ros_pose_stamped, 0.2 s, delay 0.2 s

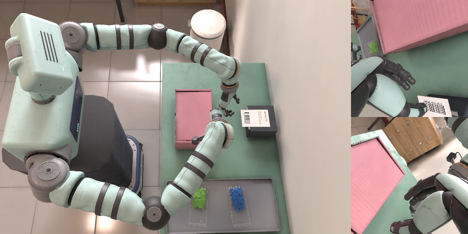R 582 -9 188, 17 3 -98, 3 100 3, 40, tips 13 13 104, 18 65 105, 4 66 105. L 668 78 143, 63 -3 -77, 57 70 44, 33, tips 12 -16 104, 18 -62 105, 4 -62 105. Camera 421 -373 1152, 1 38 -93, 100 -2 1
right_pose: {position: {x: 0.5823, y: -0.0094, z: 0.1877}, orientation: {x: 0.016, y: 0.996, z: 0.014, w: 0.086}}
right_gripper: {position: 0.0400}
right_thumb: {thumb_x: 0.0128, thumb_y: 0.0129, thumb_z: 0.1045}
right_index: {index_x: 0.0179, index_y: 0.0654, index_z: 0.1050}
right_middle: {middle_x: 0.0035, middle_y: 0.0657, middle_z: 0.1052}
left_pose: {position: {x: 0.6685, y: 0.0784, z: 0.1429}, orientation: {x: 0.371, y: 0.865, z: 0.120, w: 0.315}}
left_gripper: {position: 0.0334}
left_thumb: {thumb_x: 0.0124, thumb_y: -0.0162, thumb_z: 0.1039}
left_index: {index_x: 0.0176, index_y: -0.0624, index_z: 0.1052}
left_middle: {middle_x: 0.0036, middle_y: -0.0622, middle_z: 0.1053}

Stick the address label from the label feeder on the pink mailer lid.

right_thumb: {thumb_x: 0.0129, thumb_y: 0.0129, thumb_z: 0.1045}
left_pose: {position: {x: 0.6687, y: 0.0768, z: 0.1351}, orientation: {x: 0.478, y: 0.783, z: 0.172, w: 0.359}}
left_gripper: {position: 0.0336}
left_thumb: {thumb_x: 0.0123, thumb_y: -0.0160, thumb_z: 0.1039}
left_index: {index_x: 0.0176, index_y: -0.0625, index_z: 0.1052}
